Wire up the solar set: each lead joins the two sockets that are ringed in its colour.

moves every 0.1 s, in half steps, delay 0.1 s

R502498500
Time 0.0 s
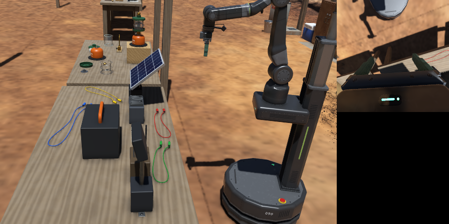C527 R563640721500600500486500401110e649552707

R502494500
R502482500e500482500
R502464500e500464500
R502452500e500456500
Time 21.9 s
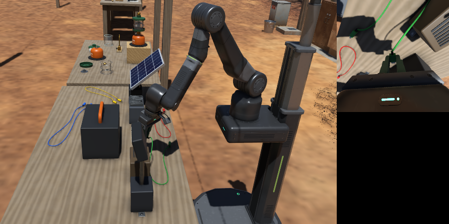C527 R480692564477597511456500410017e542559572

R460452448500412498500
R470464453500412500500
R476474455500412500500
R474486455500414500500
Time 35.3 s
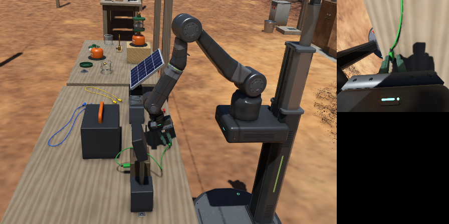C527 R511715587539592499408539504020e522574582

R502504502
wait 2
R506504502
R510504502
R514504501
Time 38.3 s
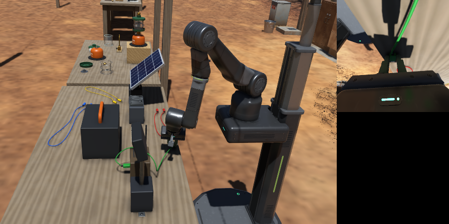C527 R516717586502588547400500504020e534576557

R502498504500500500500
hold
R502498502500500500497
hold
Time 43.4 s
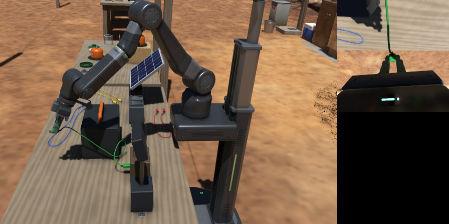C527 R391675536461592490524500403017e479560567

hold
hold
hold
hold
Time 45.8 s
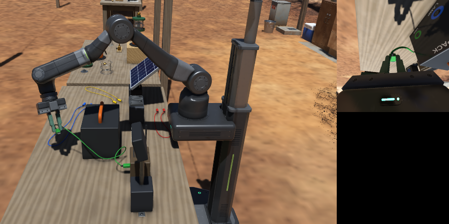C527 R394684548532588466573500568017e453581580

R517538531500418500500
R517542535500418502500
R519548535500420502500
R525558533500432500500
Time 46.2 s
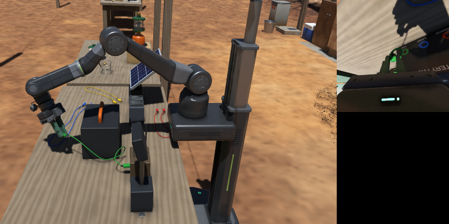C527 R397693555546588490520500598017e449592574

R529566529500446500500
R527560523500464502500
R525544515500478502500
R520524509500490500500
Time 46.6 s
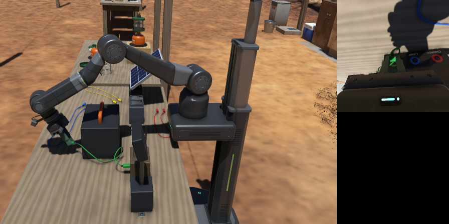C527 R403706560547588504491500600017e448597571

R516508505
R510500504
hold
R502498502
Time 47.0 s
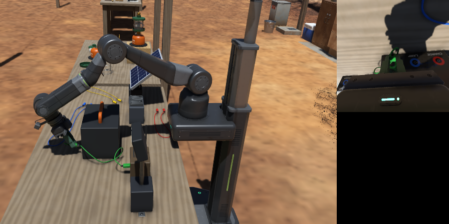C527 R405707561547588505489500599017e448596570

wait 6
R500508498
R500518492
R500526488500498502500
R500526490
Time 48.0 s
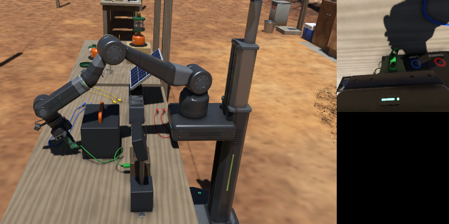C527 R405710559547588505489500599017e448599569

R500520492
R500512494
R500506498
hold
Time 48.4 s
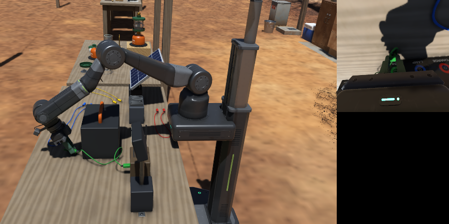C527 R404714558546589506489500599017e447602568

R502492504
R504484508
R504478510
R504476512
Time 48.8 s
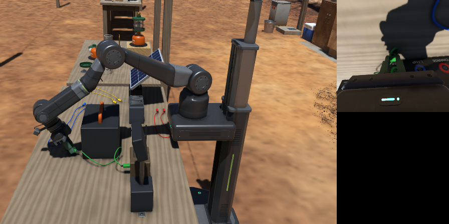C527 R404712558546589505489500599017e448599569

R502476510
R502480510
R502486508
R502490506
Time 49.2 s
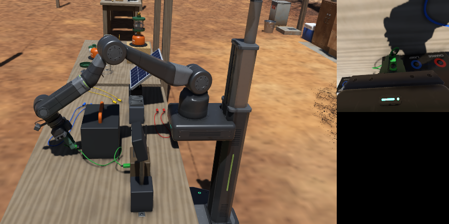C527 R405708560546589505489500599017e448596570

hold
hold
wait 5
R508498496500500494500
R516498493502500488500
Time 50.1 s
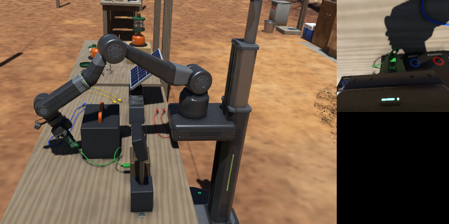C527 R405707561547588505489500599017e448597570

R518498495
R518498499500500496500
R516498503
R514498503
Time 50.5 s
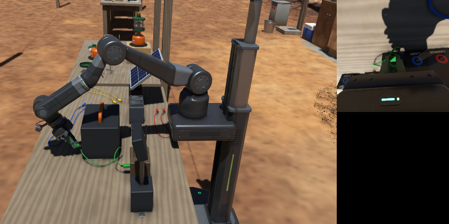C527 R408707560551586506489500599017e448597569

R514498503
R516496501
R518496503502500500500
R520496503
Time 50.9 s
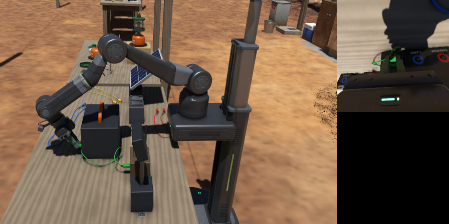C527 R410707560550586506489500599017e450594569

R524498503500500496500
R528498503496500494500
R530498505500500494500
R528498505504500494500
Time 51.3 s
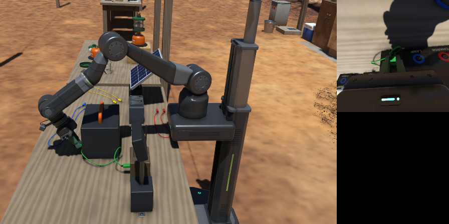C527 R411707560548587505489501599017e451592570

R528498505502500492500
R526498505498502490500
R520498503
R510498502502500490500
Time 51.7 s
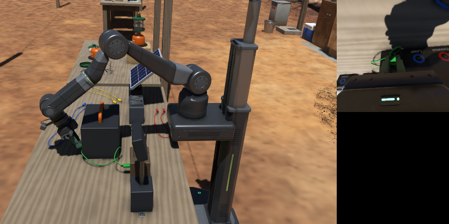C527 R411707560547588504489501599017e451591570

R506498502504500490500
R502498502
R502498502
hold
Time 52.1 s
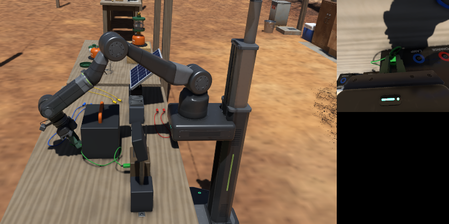C527 R411707560550586506489500599017e450594569

hold
R502498500500500498518
hold
hold
hold
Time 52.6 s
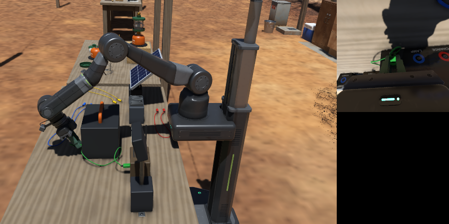C527 R411707560551586506489500599017e450594569

hold
R502498502
hold
hold
hold
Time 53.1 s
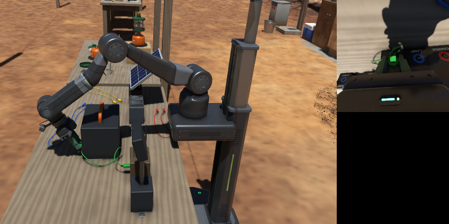C527 R411707560551586506489500599035e450595569

R492480500500500500495
R482462503500504500500
R477462519500526500500
R475474539500550500500
R465474569500568500500
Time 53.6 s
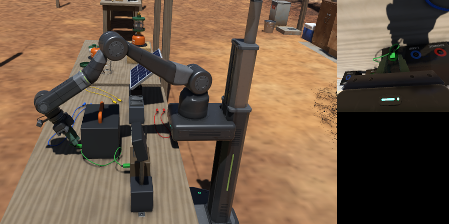C527 R407701562552586499502500600030e448592576

R456468592500580500500
R454464604498584500500
R458464606498584500500
R466466603500582500500
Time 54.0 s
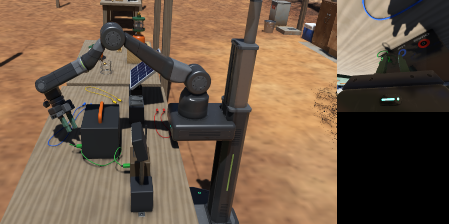C527 R398695582542585470558500582030e446585598

R476466601500582500500
R490466596500584500500
R502468594500584500500
R516470591502582500500
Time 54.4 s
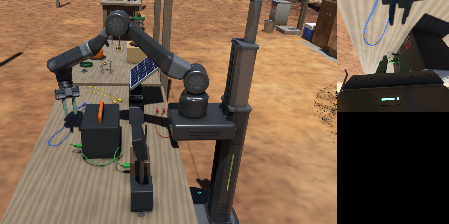C527 R393688603517585450595500532030e453574616

R524470591502582500500
R532470593502582500500
R536472597502582500500
R538472601502584500500
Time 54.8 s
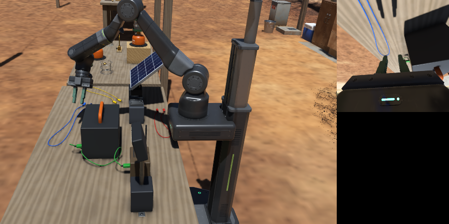C527 R398682624485586451595500470030e467560628

R540470603502584500500
R542470604502582498500
R542472602502582498500
R540474601502582498500
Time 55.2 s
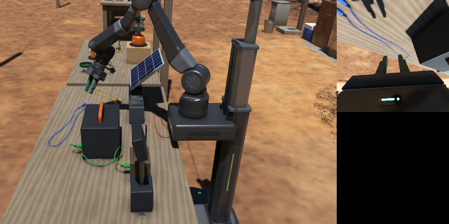C527 R406676647459586470559499419030e481550633

R540476595502582498500
R533480579502572498500
R524484557502560498500
R515490535502546500500
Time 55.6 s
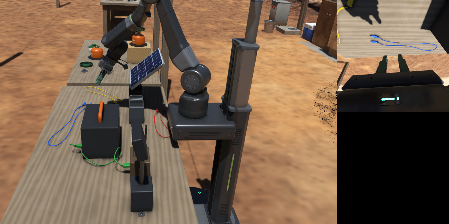C527 R414671666451587496506499400030e489546632

R509494518502534500500
R504498506502518498500
hold
R500500498500500500500
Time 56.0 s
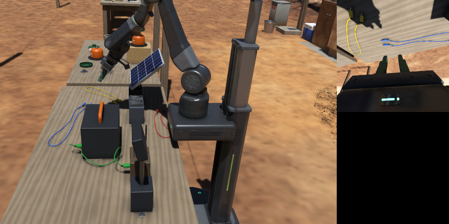C527 R415670670452587508485500401030e489545630

R502498498
R502498500
B500501500
B504507500
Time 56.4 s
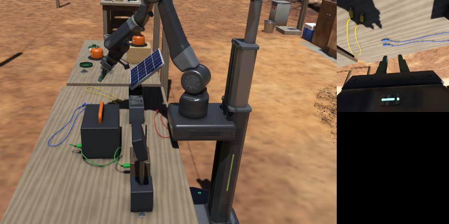C527 R415670670452587507485500401030e489545630

B511519501
B519532501
B525542502
B528548502
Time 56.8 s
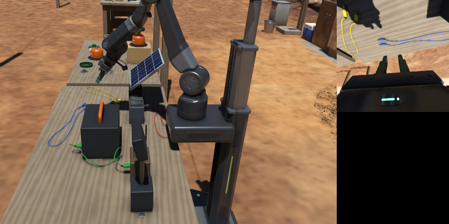C527 R411670660451587507486500401030e483545617

B529549502
B527545501
B522538501
B516527501
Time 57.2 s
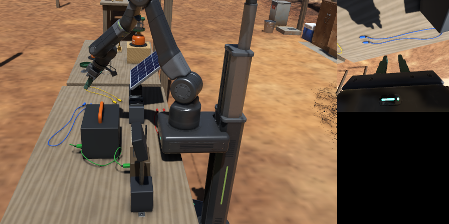C527 R400670637452587507486500401030e474545596

B508514501
hold
hold
hold
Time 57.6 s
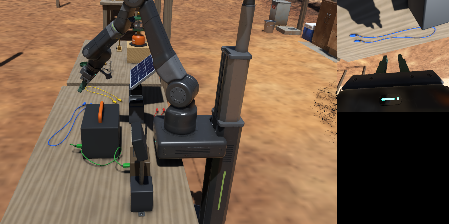C527 R398670631451587507486500401030e472545592

hold
hold
hold
hold
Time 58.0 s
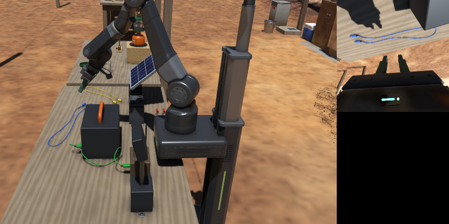C527 R398670631452587507486500401030e472545593

R504494510500512500500
R509492524500524500500
R518498551500540500500
R525506579500554498500
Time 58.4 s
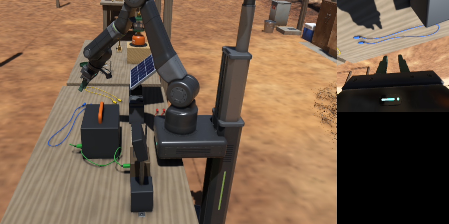C527 R399669635453587513474500403030e472545593

R528512593498562496500
R532512593498564496500
R538516595498568496500
R542518598498574498500
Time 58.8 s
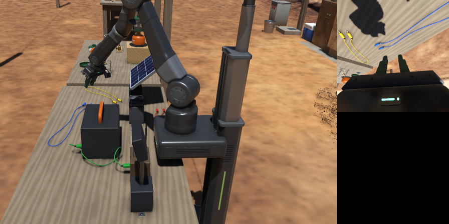C527 R405672655465589530434500425030e468549600

R544522598498580498500
R546524590500582498500
R547526580500584500500
R547528572500584500500
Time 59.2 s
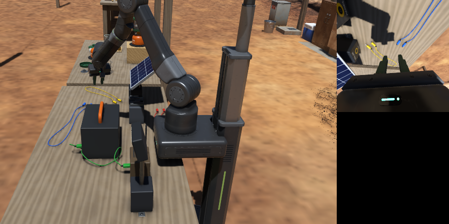C527 R414678675489590542403500474030e463557610

R547532564502584500500
R544536558504582500500
R542538552504582500500
R542540546502582500500
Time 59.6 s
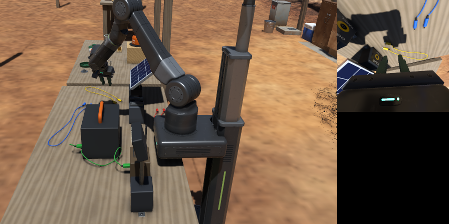C527 R424685689516590541407500536030e456568620

R540542543502582498500
R538542539502582498500
R533542535502582498500
R529540533502580498500
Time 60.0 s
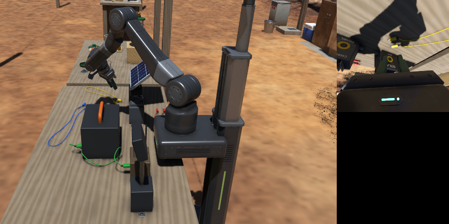C527 R432695699538589525445500583030e451584632

R527540529502580498500
R525538523502582498500
R519532517500578500500
R512524512500566500500
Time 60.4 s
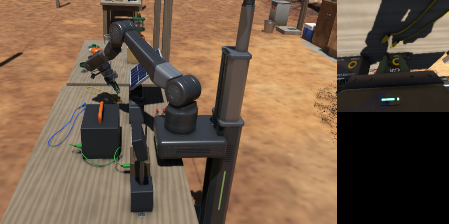C527 R437704705547588498503500600030e451601644

R508516506500552500500
R504512502500536500500
R502510500500522502500
R502510498
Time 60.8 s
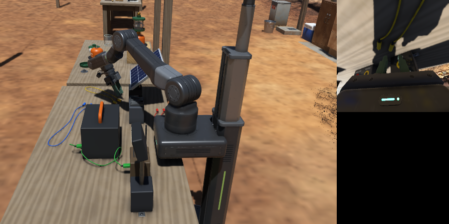C527 R438708707544588482538500593030e453609649

R502506498502502500500
R502502498
hold
hold
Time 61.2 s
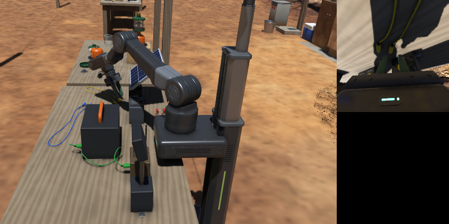C527 R438709707543588481540500592030e453609649

R502498498
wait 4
R502498496
hold
hold
hold
R500504498500508500500
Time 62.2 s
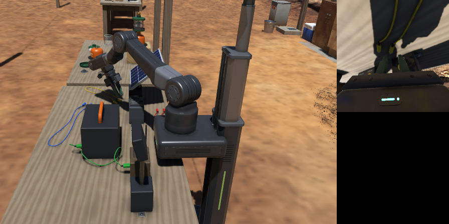C527 R438709706543588481540500592030e453609649

R500512496500518500500
R500522496500520500500
R502526496500516502500
R502524496500510502500
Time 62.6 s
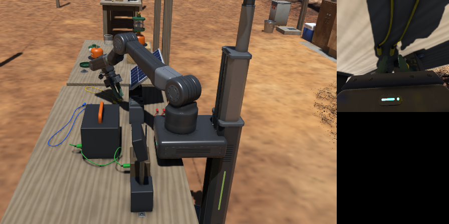C527 R437713706541588477550500587030e453614651

R502518498
R502514498
R502506500
R502500500
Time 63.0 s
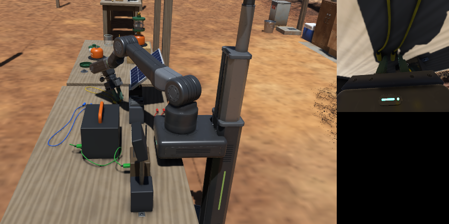C527 R437717706540588475552500585030e453616651

hold
hold
R502498498500500500470
hold
hold
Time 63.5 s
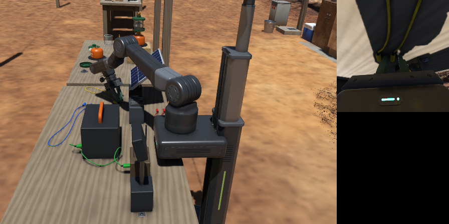C527 R437717706540588475552500585021e453616651

hold
hold
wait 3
R502484498500496500500
R502470498500492500500
